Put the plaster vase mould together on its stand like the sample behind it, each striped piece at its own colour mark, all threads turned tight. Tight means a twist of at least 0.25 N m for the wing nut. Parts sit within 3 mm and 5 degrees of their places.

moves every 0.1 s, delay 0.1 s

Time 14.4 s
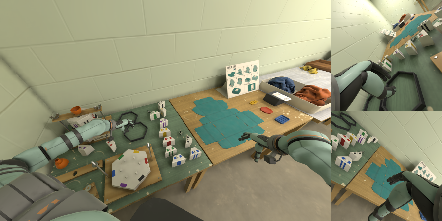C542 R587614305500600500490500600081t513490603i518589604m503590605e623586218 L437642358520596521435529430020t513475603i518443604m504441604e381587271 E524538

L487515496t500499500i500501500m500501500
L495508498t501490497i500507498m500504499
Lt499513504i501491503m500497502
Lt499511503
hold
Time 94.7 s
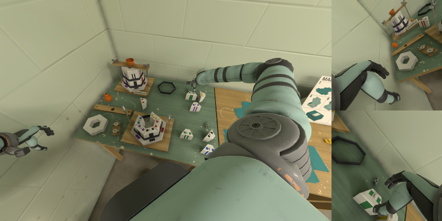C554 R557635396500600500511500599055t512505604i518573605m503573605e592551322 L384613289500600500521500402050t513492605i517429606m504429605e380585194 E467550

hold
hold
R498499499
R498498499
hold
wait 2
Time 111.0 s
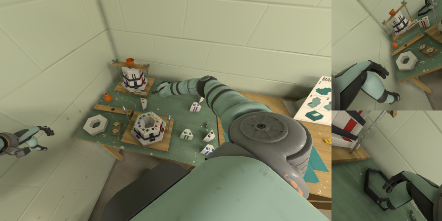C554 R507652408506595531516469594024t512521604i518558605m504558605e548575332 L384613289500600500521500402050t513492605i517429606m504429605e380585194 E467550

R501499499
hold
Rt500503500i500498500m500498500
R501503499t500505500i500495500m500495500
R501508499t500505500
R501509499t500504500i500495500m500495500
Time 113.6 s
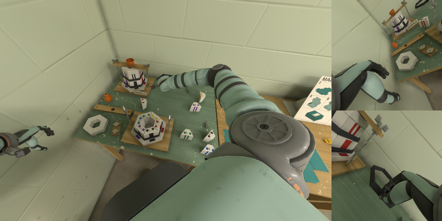C554 R505634404503595531510468594000t513533604i517546605m503546605e558563335 L384613289500600500521500402050t513492605i517429606m504429605e380585194 E467550

R473482450499493500500
R472491447500493500500
R473496445500492500500e492503501
R477498443499492500500e491504501
R481499441499492500500e491508500
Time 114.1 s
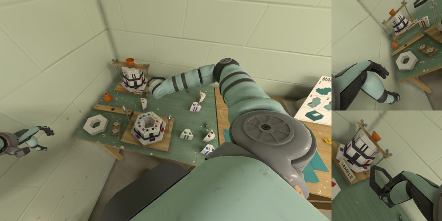C554 R491624378499595532497468595000t513533604i517546605m503546605e560559335 L384613289500600500521500402050t513492605i517429606m504429605e380585194 E467550

R486498439500492500500e492511499
R491498438500492500500e491514498
R497499438499492500500e493515498
R501499439499492500500e495520496
R503499439500493500500e499540488
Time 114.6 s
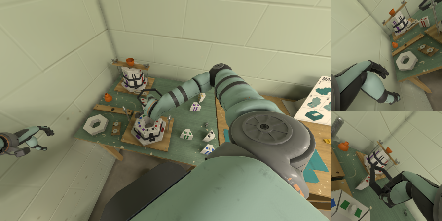C554 R484624345494595531482469593000t513533604i517546605m503546605e557565335 L384613289500600500521500402050t513492605i517429606m504429605e380585194 E467550

R504499440500494500500e504560477
R505500447500495500500e506564470
R505502457500497500500e505556466
R503504469500498500500e503542470
R502506480e503527478
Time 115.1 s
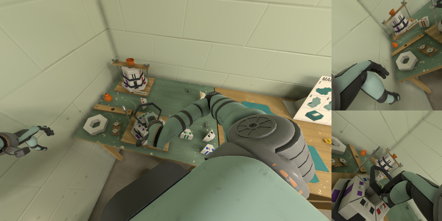C554 R485624316492595529472469591000t513533604i517546605m503546605e558593322 L384613289500600500521500402050t513492605i517429606m504429605e380585195 E467550

R502505489e502516486
R501502495e502508493
R501500498e501503497
Re501501500
hold
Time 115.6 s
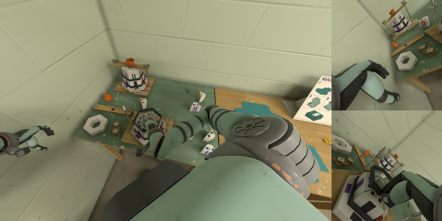C554 R485627310491595529472469591000t513533604i517546605m503546605e559601315 L384613289500600500521500402050t513492605i517429606m504429605e380585195 E467550

hold
Rt500513495
hold
hold
hold
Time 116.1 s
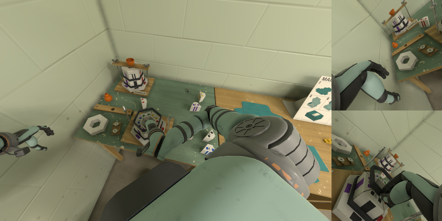C554 R486626310491595529472469591000t512533604i517546605m503546605e559601315 L384613289500600500521500402050t513492605i517429606m504429605e380585195 E467550

hold
R502504499501498500500
R503509499501497500500e504493505
R503509499501498501500e505497501
R502507499e503500499
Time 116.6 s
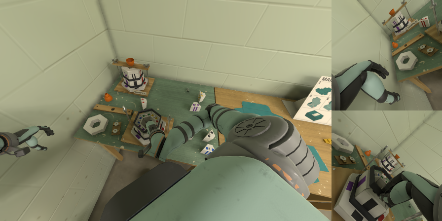C554 R486629310490595530469468590000t512533604i517546605m503546605e560600316 L384613289500600500521500402050t513492605i517429606m504429605e380585195 E467550

R501505499e502502498
R501504499e502502497
R501502499e501501498
hold
hold
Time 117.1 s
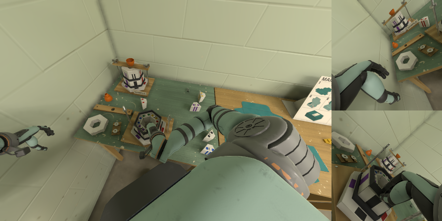C554 R486632310490595531469468590000t512533604i517546605m503546605e562601315 L384613289500600500521500402050t513492605i517429606m504429605e380585195 E467550

Rt500509497i500493497m500496498e501502499
R501498500t500503499i500498499m500499499
Rt500499500i500501500m500501500
Rt500499500i500501500m500501500
Rt500498500i500502500m500502500
Rt500498500i500502500m500502500
Rt500494500i500506500m500506500
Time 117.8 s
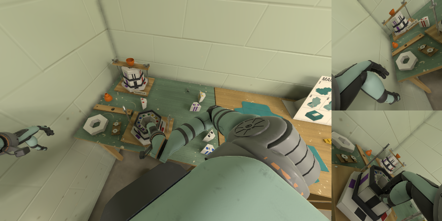C554 R486632310490595530469468590005t512530604i517548605m503548605e562601314 L384613289500600500521500402050t513492605i517429606m504429605e380585195 E467550

R501497499t501489500i500511500m500511500e501502497
R501489499t501485500i500515500m500515500e503506493
R502482499t500482500i500517500m500517500e503507492
R502481499t500485500i501514500m500514500e502508491
R501483499m500509500e501510489
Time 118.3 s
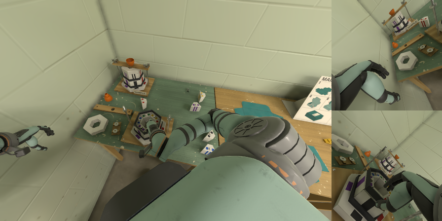C554 R486627310490595530469468590042t512512604i517567605m503567605e563603312 L384613289500600500521500402050t513492605i517429606m504429605e380585195 E467550

R501490500e500507493
Re500502498
Ri500501500
hold
B499501499
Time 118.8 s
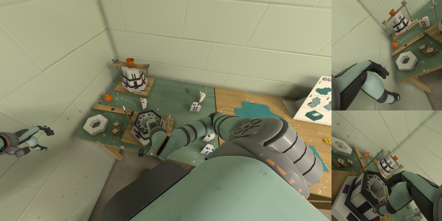C554 R487624310490595530469468590055t512505604i518573605m503573605e564606309 L384613289500600500521500402050t513492605i517429606m504429605e380585195 E467550

B493505491
B482514475
B470524459
B462530449
B460532445
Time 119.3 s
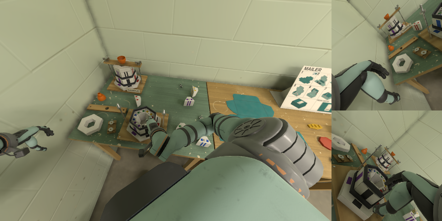C554 R487624308490595530469468590055t512505604i518573605m503573605e562606309 L384613288500600500521500402050t513492605i517429606m504429605e381584191 E467550

B462531447
R498500503 B468526457
B479517471
B492507487
hold
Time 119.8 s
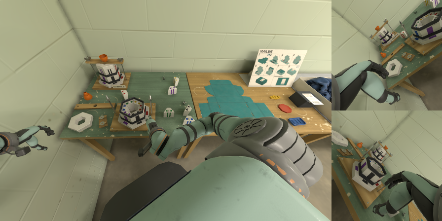C553 R486623311490594531469467589055t512505604i518573605m503573605e563606312 L384613290500600501521501402050t513492605i517429606m504429605e381585198 E467550

hold
hold
hold
hold
hold
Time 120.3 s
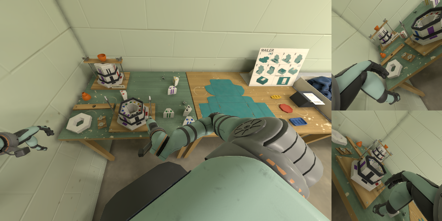C554 R486624310490595530469468590055t512505604i518573605m503573605e563606308 L384613289500600500521500402050t513492605i517429606m504429605e380585194 E467550

hold
hold
hold
R506500512499500500500
R511501526498501500500
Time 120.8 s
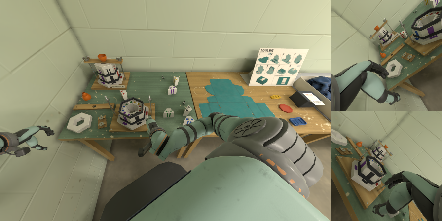C554 R487624311490595530469468590055t512505604i518573605m503573605e563606308 L384613289500600500521500402050t513492605i517429606m504429605e380585194 E467550

R516502542497502499500e525457530
R519503555496502498500e529445532
R520502561495502498500e529445524
R520502562494502499500e525452514
R519502561494502499500e520459509
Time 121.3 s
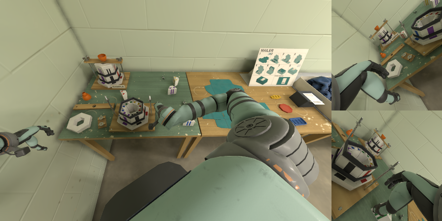C554 R496626338493597523472476593055t513505604i518573605m503573605e577583322 L384613289500600500521500402050t513492605i517429606m504429605e380585194 E467550

R519502561494502498500e513467506
R519502561494502498500e507475504
R519503561493503499500
R520504561493503499500
R520504561494502499500
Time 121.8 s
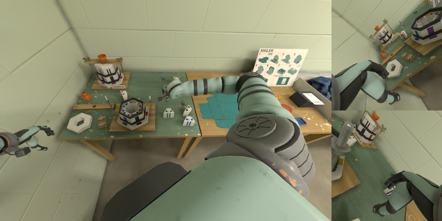C554 R507629373497599511476489596055t513505604i518573605m503573605e583566325 L384613289500600500521500402050t513492605i517429606m504429605e380585195 E467550

R519504560495502499500
R518505558495502499500
R516506551496502499500
R513507542498501499500
R509510529499501499500
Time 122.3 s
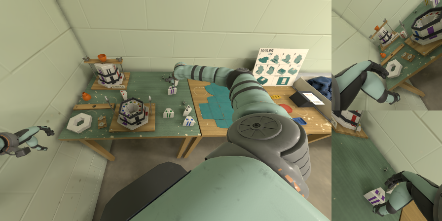C554 R518632404499600501479499598055t513505604i518573605m503573605e575565330 L384613289500600500521500402050t513492605i517429606m504429605e380585194 E467550

R505512516
R501508505
hold
R500500498
hold
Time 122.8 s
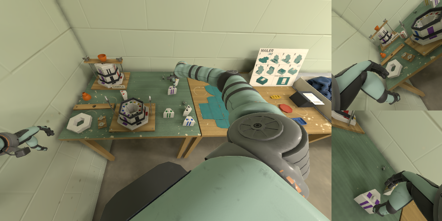C554 R520635411500600500480500598055t513505604i518573605m503573605e567568331 L384613289500600500521500402050t513492605i517429606m504429605e380585194 E467550

R500500498
R499507498499499500500
R498513498
R498514498500499500500
R500511498
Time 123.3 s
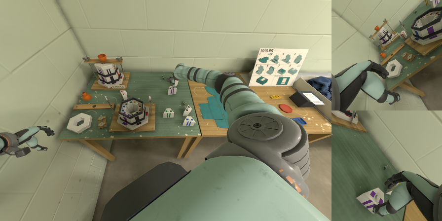C554 R519640411500600499479501598055t513505604i518573605m503573605e565570331 L384613289500600500521500402050t513492605i517429606m504429605e380585194 E467550

R500506498
hold
hold
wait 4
R500498498
hold
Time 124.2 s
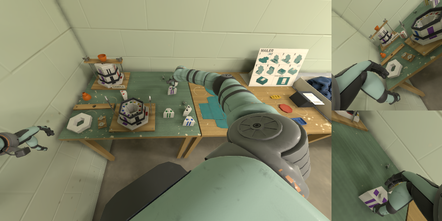C554 R519643411500600500478500598055t513505604i518573605m503573605e564572331 L384613289500600500521500402050t513492605i517429606m504429605e380585194 E467550

hold
hold
Re497494503
Re495487506
Re493484506
Re492483506
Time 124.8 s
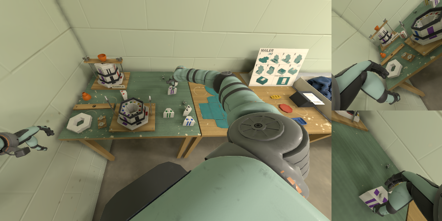C554 R519643411500600500478500598055t513505604i518573605m503573605e564569332 L384613289500600500521500402050t513492605i517429606m504429605e380585194 E467550

Re491484506
Re490485505
Re488486504
Re487487504
hold
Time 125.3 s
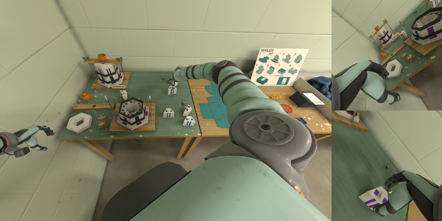C554 R519642411500600500478500598055t513505604i518573605m503573605e559560335 L384613289500600500521500402050t513492605i517429606m504429605e380585194 E467550

hold
hold
hold
R501504499t500506500i500495500m500495500
R501510499
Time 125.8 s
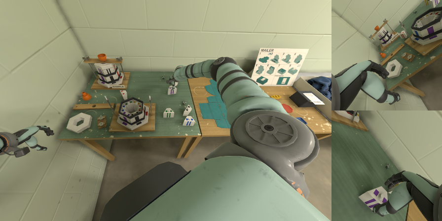C554 R519643411500600500478500598055t513505604i518573605m503573605e558558335 L384612289500600500521500402050t513492605i517429606m504429605e380585194 E467550

R501511499i500495500m500495500
R501509499501501500500t500505500i500495500m500495500
R501505498t500504500i500495500m500495500
Rt500504500i500495500m500495500
Rt500504500i500495500m500495500
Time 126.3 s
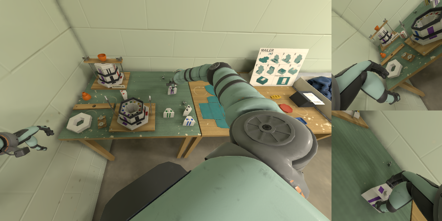C554 R520648411500600500479500598038t513513604i518564605m503564605e556562335 L384612289500600500521500402050t513492605i517429606m504429605e380585194 E467550

Rt500504500i500495500m500495500
Rt500504500i500495500m500495500
Ri500498499m500499499
Rt501514497i500493498m500496498
Rt502523494i499487497m500494498
Rt502524493i499486496m500492498
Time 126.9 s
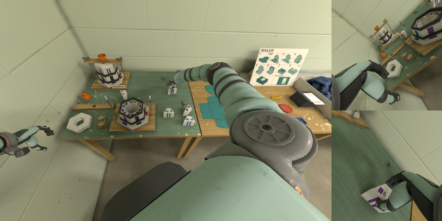C554 R520648411500600500479500598031t513516605i518560605m503560605e556562335 L384612289500600500521500402050t513492605i517429606m504429605e380585194 E467550

R499496498t502524493i499484496m501491498
R493487495500501500500m501490497
R484477489500502500500e498478504
R470471481500504500500m500491497
R458468474500507500500
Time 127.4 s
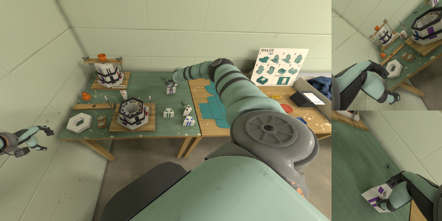C554 R516643409500600500481500598029t513517604i517559605m504560605e556557335 L384612289500600500521500402050t513492605i517429606m504429605e380585194 E467550

R451469471500510499500
R449471470499511500500e472482502
R449471469499512500500
R451471467500512500500
R454470464500513500500
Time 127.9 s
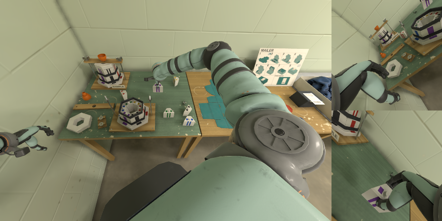C554 R490628395500600500499500600029t513517604i517559605m503560605e545545337 L384613289500600500521500402050t513492605i517429606m504429605e380585194 E467550

R458470460499513500500e462482494
R462471456499513500500e462479491
R465471453500513500500
R469471450500513500500
R472471448499513499500
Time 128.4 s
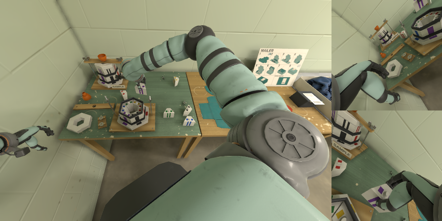C554 R467612373500600501524499597029t513517604i517559605m503560605e527534333 L384613289500600500521500402050t513492605i517429606m504429605e380585194 E467550

R473473447499512499500
R474478447499510500500
R478490454499508500500
R482503463499507500500
R490513479t501524493
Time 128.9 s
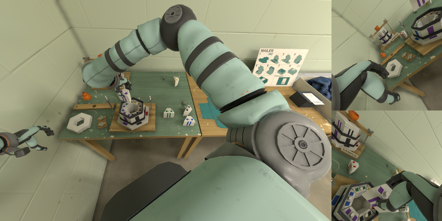C554 R452601346500600501543499590029t513517604i517559605m503560605e509524323 L384613289500600500521500402050t513492605i517429606m504429605e381585194 E467550

R498516493499502500500
R501511499
R502504499
R502500499
hold
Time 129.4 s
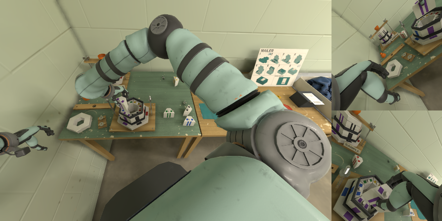C554 R449607340501600500547500588029t513517604i517559605m503560605e503527320 L385613289500600500521500402050t513492605i517429606m504429605e381585194 E467550

R501498499
hold
hold
hold
R503498500
R503498500
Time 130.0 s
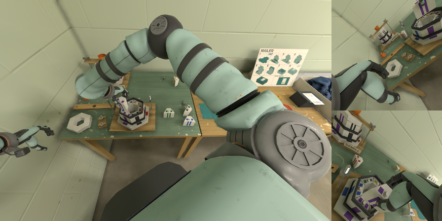C554 R449608340501600500547500588029t513517604i517559605m503560605e503527320 L384613289500600500521500402050t513492605i517429606m504429605e381585194 E467550

hold
hold
R503508501499500501500
R504518502498500502500
R503522502498500502500
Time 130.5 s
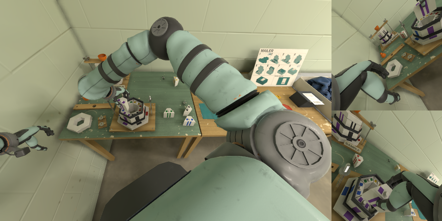C554 R450611341500600499547501588029t513517604i517559605m503560605e504529321 L384613289500600500521500402050t513492605i517429606m504429605e381585194 E467550

R502521502498499501500
R502516501499499501500
R502510499
R501508498
R501507498
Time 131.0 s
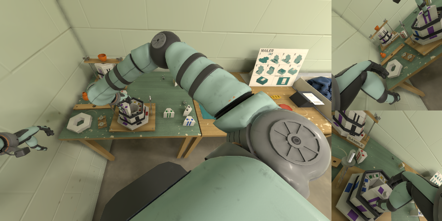C554 R450620341498600497546504589029t513517604i517559605m503560605e504536323 L384613289500600500521500402050t513492605i517429606m504429605e381585194 E467550

R501507499
R501507500
hold
R502500499
hold
hold
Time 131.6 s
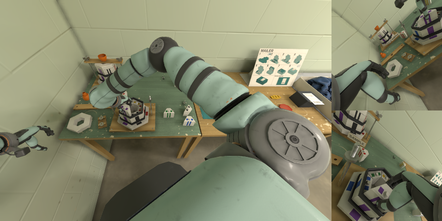C554 R449624341498600497546504589029t512517604i517559605m503560605e503539323 L384613289500600500521500402050t513492605i517429606m504429605e381585195 E467550

E507500
E526500
E556500
E588500
E616500
E636500
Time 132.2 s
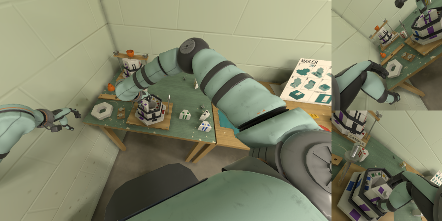C554 R481624350497600498568504574029t512517604i517559605m503560605e528539318 L405613317500600500495500400050t513492605i517429606m504429605e377585227 E483550

E648500
E648500
E638500
E618500
E590500
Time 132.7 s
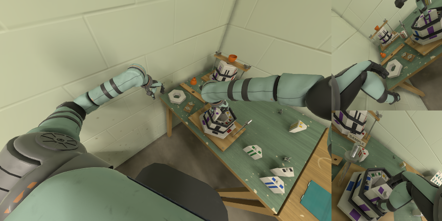C554 R574624327496600500600504505029t512517604i517559605m503560605e585539272 L497613357500600500426500433050t513492605i517429606m504429605e413585313 E527550

E556500
hold
hold
Rt500524493i500485496m500492498
hold
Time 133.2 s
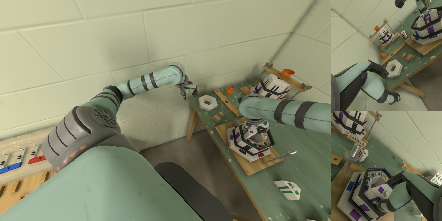C553 R598624305496600501598504479029t512517604i517559605m503560605e594539249 L530613354500600500411500454050t513492605i517429606m504429605e438585332 E542550

hold
hold
R500499498t501521494i500487496m501493498 L500489498t500501500i500499500m500498500
Rt500509498i500494499m500497499 L500479498t500502500i500498500m500497500
Rt500499500i500501500m499500500 L500472499
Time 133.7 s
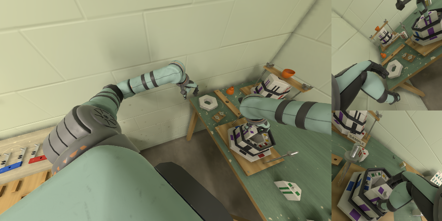C553 R598624305496600501598504479029t512517604i518559605m503560605e594539249 L530611353500600500411500454051t513492605i517429606m504429605e438584333 E542550

R500497498t500499500m500501500 L500469499
R500487498t500499500i500502500m500502500 L500474498
R501475497500498500500t500499500i500502500m500502500 L500482498
R506462489500493500500t500497500i500504500m500504500 L500490498
R514455478500488499500t500493500i500509500m500509500
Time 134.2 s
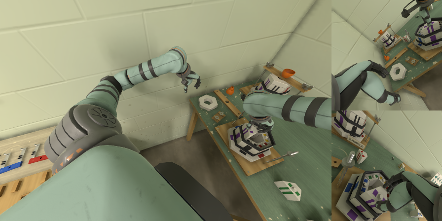C553 R598617304496600501598504482036t512514604i518562605m503563605e595535247 L530598353500600500411500454054t513494605i517427606m504427605e439576336 E542550

R523461467500484499500
R531470457500482499500t501496500m501505500 L500498498
R535479452500480499500
R535487451499479499500
R534496451499480499500
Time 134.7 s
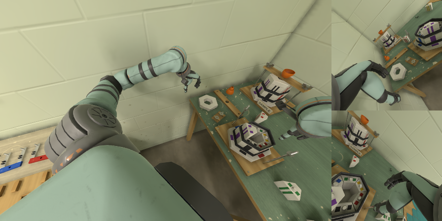C553 R613600283498600501599502516050t513508604i518571605m503571606e611520221 L530598354500600500411500454054t513494605i517427606m504427605e439575337 E542550

R532505454500482499500
R522518467500485499500
R512528482500489499500
R505527493500493500500
R501520498500496500500
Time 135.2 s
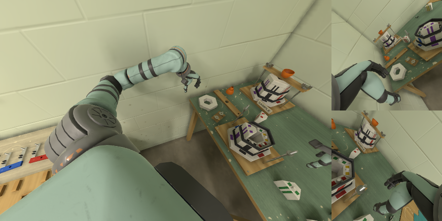C553 R625609266500600500590500543050t513508605i518571605m504571606e620527193 L530598354500600500411500454054t513494605i517427606m504427605e439576337 E542550

R499510500
hold
R499498499500500500500
R499498498
hold
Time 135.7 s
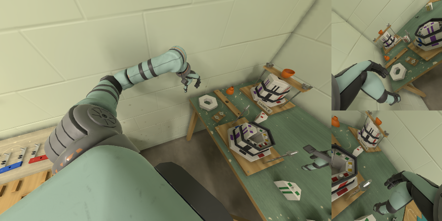C553 R625613266500600500589500546050t513508605i518571605m504571606e621530193 L530598354500600500411500454054t513494605i517427606m504427605e439576337 E542550

B500500497
B501501491
B503501483
B504501477
B505501471
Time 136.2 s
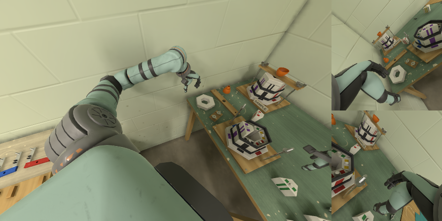C553 R626613266500600500589500546050t513508605i518571605m504571606e621530194 L530598354500600500411500454054t513494605i517427606m504427605e438576336 E542550

B506501464
B507502458
B508502452
B508502447
B509502442
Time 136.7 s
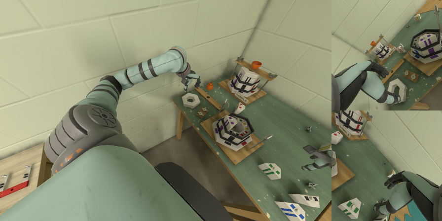C553 R626613266500600500589500546050t513508605i518571605m504571606e621530195 L530598354500600500411500454054t513494605i517427606m504427605e436576335 E542550

B510502438
B511502434
B512503430
B512503426
B512503423
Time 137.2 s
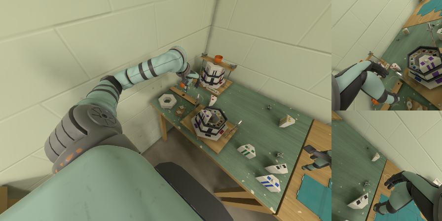C553 R625613266500600500589500546050t513508605i518571605m504571606e621530196 L530598354500600500411500454054t513494605i517427606m504427605e435576335 E542550

B513503421
B513503420
B513502419
B513502418
B514503417
